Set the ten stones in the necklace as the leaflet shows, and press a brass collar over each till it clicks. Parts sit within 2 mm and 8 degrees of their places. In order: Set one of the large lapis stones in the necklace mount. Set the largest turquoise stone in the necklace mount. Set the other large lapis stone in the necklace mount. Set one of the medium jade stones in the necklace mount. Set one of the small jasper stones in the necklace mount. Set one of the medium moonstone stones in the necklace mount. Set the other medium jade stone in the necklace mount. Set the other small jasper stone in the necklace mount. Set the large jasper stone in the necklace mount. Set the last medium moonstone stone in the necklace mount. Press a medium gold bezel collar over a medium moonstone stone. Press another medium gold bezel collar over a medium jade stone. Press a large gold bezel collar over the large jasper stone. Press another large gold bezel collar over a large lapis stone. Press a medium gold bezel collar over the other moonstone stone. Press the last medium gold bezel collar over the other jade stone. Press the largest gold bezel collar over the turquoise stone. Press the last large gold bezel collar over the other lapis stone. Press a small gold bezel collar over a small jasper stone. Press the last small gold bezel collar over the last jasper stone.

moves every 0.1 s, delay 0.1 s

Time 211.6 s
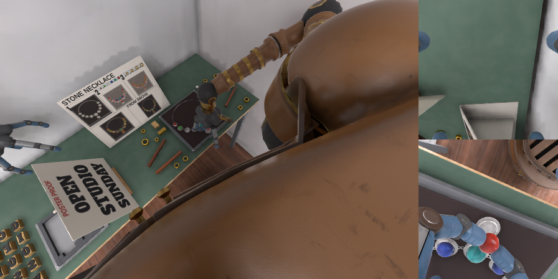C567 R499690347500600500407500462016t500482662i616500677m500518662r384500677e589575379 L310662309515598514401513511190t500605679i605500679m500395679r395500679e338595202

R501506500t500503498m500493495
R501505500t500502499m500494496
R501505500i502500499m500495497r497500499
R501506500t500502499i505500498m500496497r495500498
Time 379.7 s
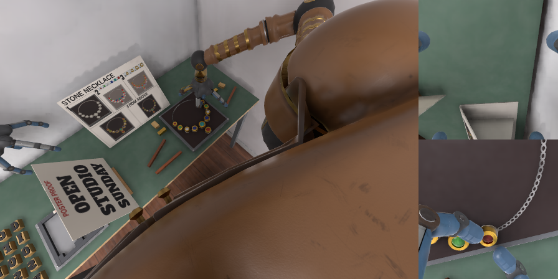C567 R491693395500600500530500595024t500478662i640500663m500522663r354500658e583574382 L311662309515598514401513511190t500605679i605500679m500395679r395500679e338595201

Rt500504500m500495500
Rt500504500m500495500
Rt500504501m500495500
Rt500504501m500496500
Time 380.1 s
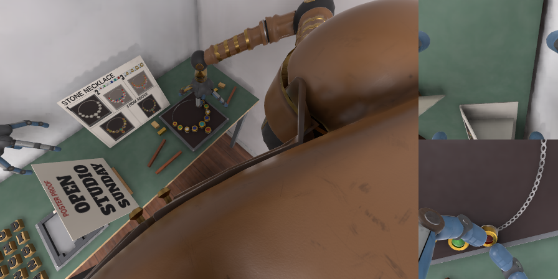C567 R491693395500600500530500595011t500484662i640500663m500515663r354500658e583574382 L311662309515598514401513511190t500605679i605500679m500395679r395500679e338595201

Rt500502499m500496498r501500500
Rt500507494i503500498m500488491r504500504
R501500499t500503498i505500495m500497498r500499500
R501503499t500505497i502500498m500493495r505500504
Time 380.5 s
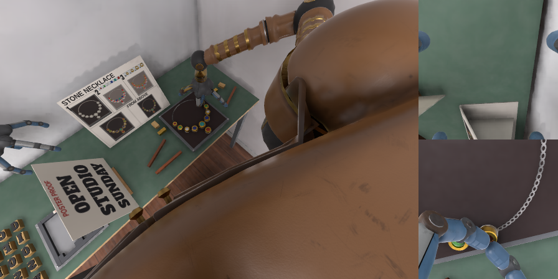C567 R491693395500600500530500595000t500490660i641500662m500507658r355500659e583574382 L311662309515598514401513511190t500605679i605500679m500395679r395500679e338595201

R501507499t500504498i493500505m500494497r509500507
R500509499t500498503i503500497m500505504r495500496
R500509499r493500495
R501511500t500495505
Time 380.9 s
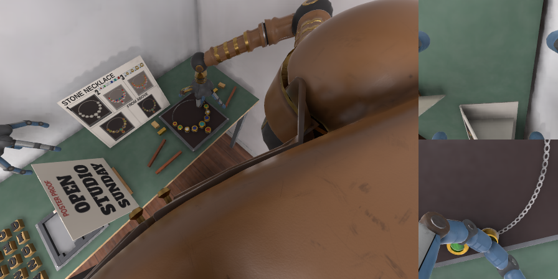C567 R491695395500600500530500595000t500491659i642500661m500507658r362500665e582576382 L310662309515598514401513511190t500605679i605500679m500395679r395500679e338595202

R501513500t500494506m500507506r495500495
R501513501t500496504i500500501m500503503r497500497
R502511501t500498503i497500503m500500502r500501500
R502506500i498500502m500502503r501500501
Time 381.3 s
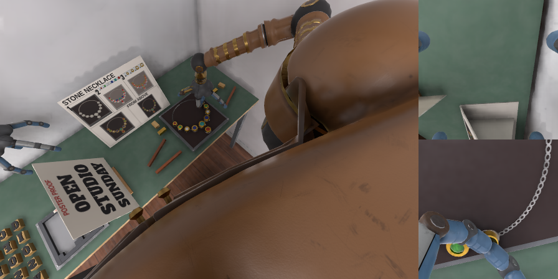C567 R491696396500600500530500595000t500491657i646500657m500507657r356500659e582577383 L310662310515598514402513511190t500605679i605500679m500395679r395500679e338595203

R501499500500501500500t500494505i499500500m500507505r499500499
R501494500t500491506i502500498m500510506r498500498e497494502
R501491499t500491505m500510505r497500498
R501492498t500494503m500507503
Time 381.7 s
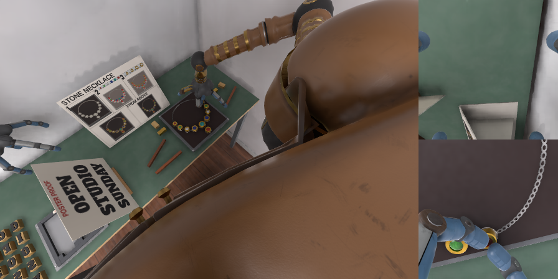C567 R491694395500600500531500595010t500485662i645500658m500514661r355500658e583575381 L310662309515598514401513511190t500605679i605500679m500395679r395500679e338595202

Rt500498501m500503501
hold
Rt500501500
R500499499
R498495496
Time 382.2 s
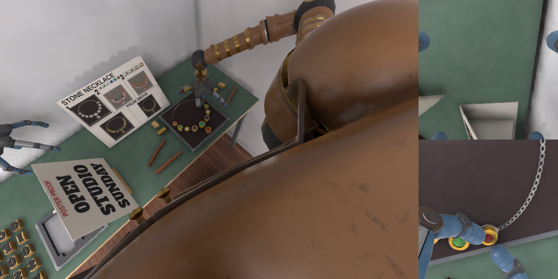C567 R491693395500600500531500595017t500481663i646500657m500518663r354500657e583573382 L310661309515598514401513511190t500605679i605500679m500395679r395500679e338595202

R495490492
R493484486
R490479481
R486479481e486489506
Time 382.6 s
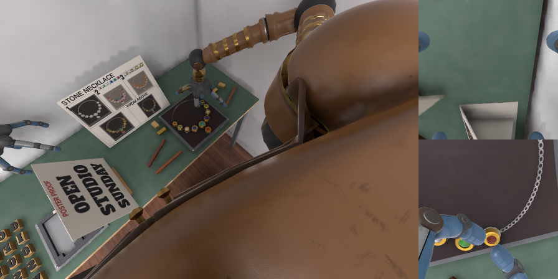C567 R489690392500600500531500595016t500482663i646500657m500518663r354500657e582572382 L311661309515598514401513511190t500605679i605500679m500395679r395500679e338595201

R484483483e482491507
R487488488e485497505
R491493492e490501503
R496497496
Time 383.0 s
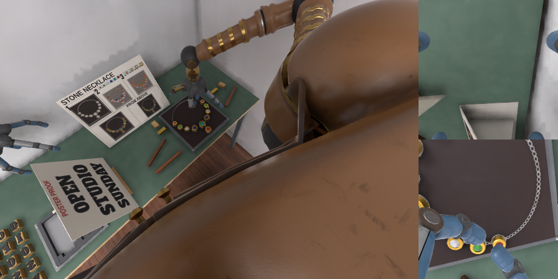C567 R482681385500600500531500595016t500482663i646500657m500518663r354500657e578567384 L311661309515598514402513511190t500605679i605500679m500395679r395500679e338595202

hold
hold
hold
Rt500499500
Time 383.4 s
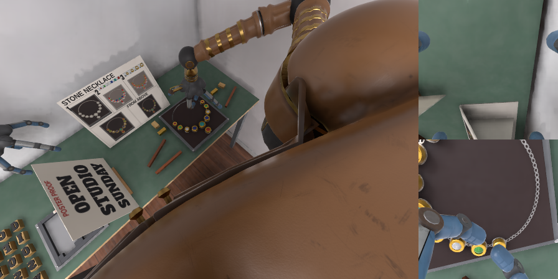C567 R481681383500600500531500595016t500482663i646500657m500518663r354500657e577568384 L311662309515598514401513511190t500605679i605500679m500395679r395500679e338595201

Rt500489508i495500504m500511508r505500504
R501499499t500464517i484500512m500534517r517500512
Rt500437518i472500518m500570518r528500517
Rt500429507i470500517m500575508r529500516
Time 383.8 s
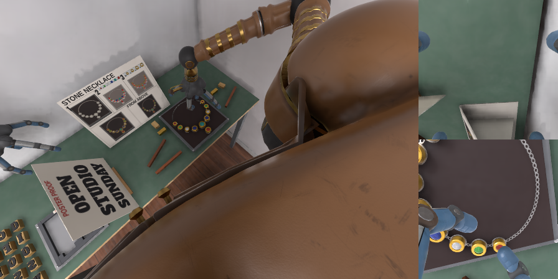C567 R481681383500600500531500595063t500457677i636500665m500540677r365500666e577568384 L311662309515598514401513511190t500605679i605500679m500395679r395500679e338595201

Rt500447498m500555498r520500510
Rt500472496m500528495
Rt500489498
Rt500497499
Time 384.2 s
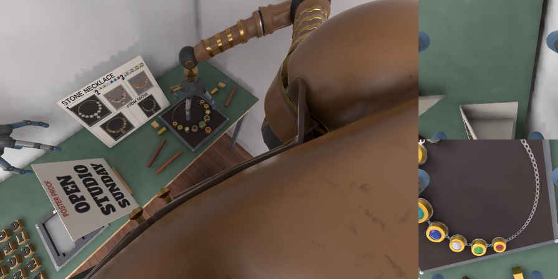C567 R481681383500600500531500595193t500394680i611500678m500606680r388500678e577568384 L311662309515598514401513511190t500605679i605500679m500395679r395500679e338595201

R500499499t500506499i496500500m500498499r504500500
R496497494500499500500t500513499i491500500m500492499r509500500
R490495487500497500500t500511500i488500500m500489500r512500500
R482491478500494500500t500508500i489500500m500488500r512500500
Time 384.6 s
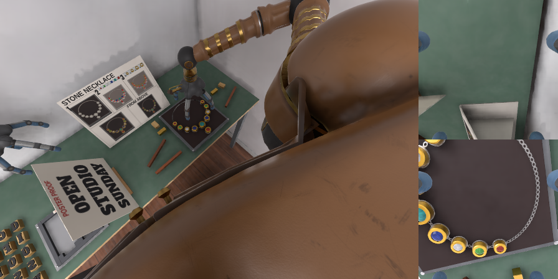C567 R479680382500600500529500596183t500400679i603500679m500603679r397500679e576568385 L310662309515598514401513511190t500605679i605500679m500395679r395500679e338595201

R476487471500492500500t500505500i489500500m500488500r512500500e472496508
R472484466500490500500t500504500i489500500m500489500r512500500e465495508
R470482464500489500500t500505500i489500500m500489500r512500500e463494508
R469482463500487500500t500506500i489500500m500488500r512500500
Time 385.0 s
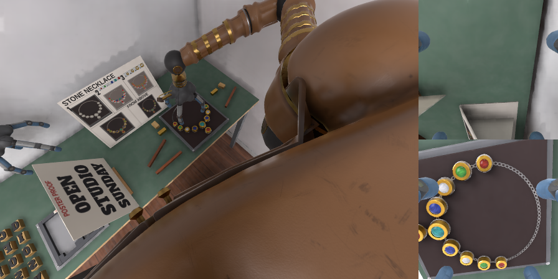C567 R468675369500600500516500599161t500408679i589500679m500589679r412500679e566567388 L311663309515598514401513511190t500605679i605500679m500395679r395500679e338596201

R469483463500486500500t500507500i489500500m500488500r512500500
R469481464500485500500t500508500i489500500m500488500r512500500e456493504
R470483463499484500500t500509500i488500500m500488500r512500500e454492502
R470483464499484500500t500509500i488500500m500488500r512500500
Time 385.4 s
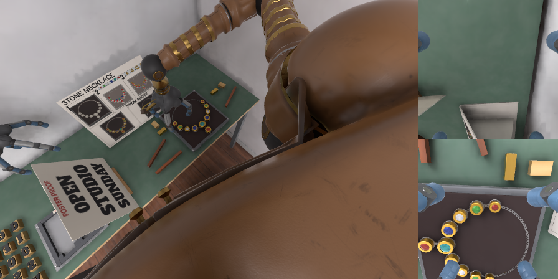C567 R454666353500600501494499600137t500417679i575500679m500574679r427500679e548563390 L311661309515598514401513511190t500605679i605500679m500395679r395500679e338595201

R471484465500484500500t500509500i488500500m500488500r512500500
R471484465500483501500t500509500i488500500m500488500r512500500e457497496
R472484466499483500500t500510500i488500500m500488500r512500500e457495494
R473485467499484500500t500512500i488500500m500488500r512500500e457494492
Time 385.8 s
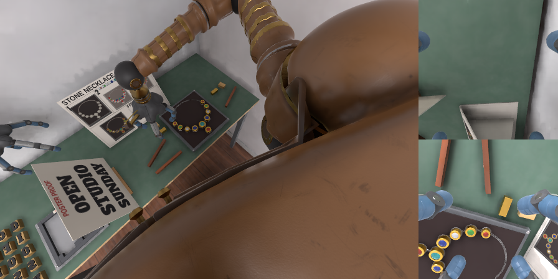C567 R442660339500600501471499596114t500427679i563500679m500561679r439500679e528561390 L311662309515598514402513511190t500605679i605500679m500395679r395500679e338595202

R473485467500484501500t500512500i487500500m500488500r512500500
R473485468500483501500t500512500i494500500m500495500r505500500
R474486468500483500500t500512500i494500500m500495500r505500500
R474484468500483500500t500512500i496500500m500497500e460496485
